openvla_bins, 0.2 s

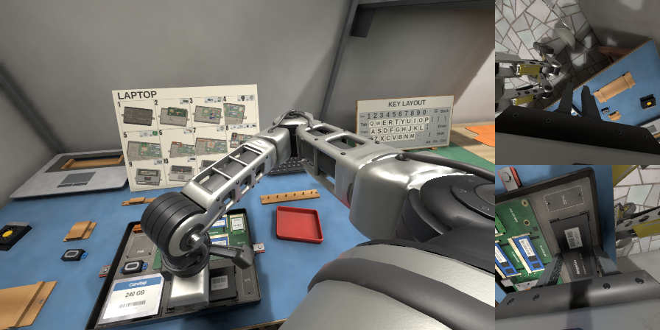R -88 234 354, 0 78 63, 15 62 -77, 59. L -381 223 85, 0 77 63, -75 -42 51, 16. Base. Head -39 39. Camera 423, 0 -78 -63

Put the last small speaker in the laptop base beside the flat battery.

128 121 122 128 128 128 138 128 128 128 128 128 128 38 128 128 128 128 128
